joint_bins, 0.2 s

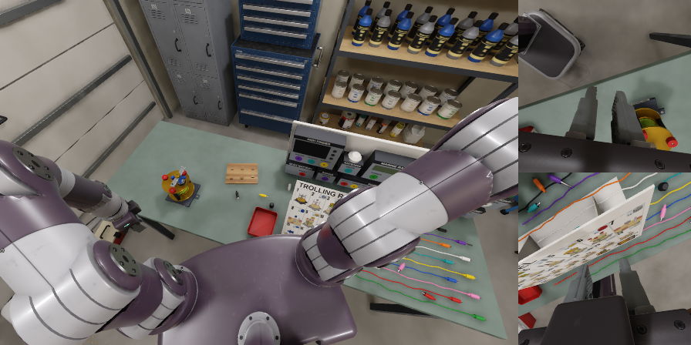R joints 78 1 33 111 1 34 -30, 128 -487 302, 1 -1 -100, -75 -66 0, 37. L joints 32 2 46 109 0 23 -92, 304 340 241, 0 0 -100, 87 50 0, 22. Torso joints 895. Base. Camera 9 -14 897, 53 -12 -84, -22 -98 0

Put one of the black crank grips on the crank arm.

146 154 120 98 128 139 110 99 128 128 128 128 128 128 128 59 128 128 128 128
